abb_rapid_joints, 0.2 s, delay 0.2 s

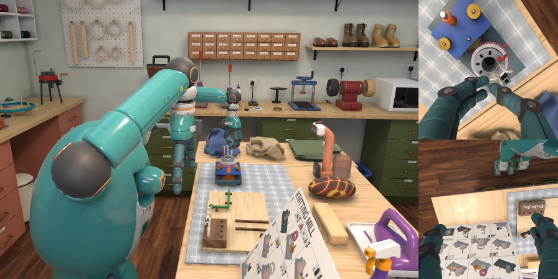R joints 119 88 -58 117 130 -112 -23, 307 -257 1218, 0 0 -100, 0 100 0, 126, tips 0 -75 146, 12 74 147, -12 74 147. L joints 81 105 -71 88 -73 86 141, 406 553 1020, 2 -2 -100, -75 66 -2, 1, tips 0 10 146, 12 -8 147, -12 -8 147. Torso joints 467. Base. Camera 435 -989 1540, -9 95 -30, 100 9 1
T_ROB_R: MoveAbsJ [118.7,88.2,-58.5,117.1,130.2,-112.2,-23.2], vmax, fine, tool0;
T_ROB_R: g_MoveTo 126.1;
T_ROB_R: Set_thumb [0.0,-74.9,145.6];
T_ROB_R: Set_index [11.5,73.7,146.7];
T_ROB_R: Set_middle [-11.5,73.7,146.7];
T_ROB_L: MoveAbsJ [81.1,104.9,-71.4,87.9,-72.9,85.9,141.3], vmax, fine, tool0;
T_ROB_L: g_MoveTo 0.7;
T_ROB_L: Set_thumb [0.0,10.0,145.6];
T_ROB_L: Set_index [11.5,-7.5,147.1];
T_ROB_L: Set_middle [-11.5,-8.1,146.7];
Set_torso [467.2];
Set_base [0.0,0.0,0.0];

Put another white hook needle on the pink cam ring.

T_ROB_L: MoveAbsJ [81.4,104.9,-71.2,87.7,-73.0,86.4,141.2], vmax, fine, tool0;
T_ROB_L: g_MoveTo 3.2;
T_ROB_L: Set_thumb [0.0,10.9,145.4];
T_ROB_L: Set_index [11.5,-9.2,146.9];
T_ROB_L: Set_middle [-11.5,-9.9,146.5];
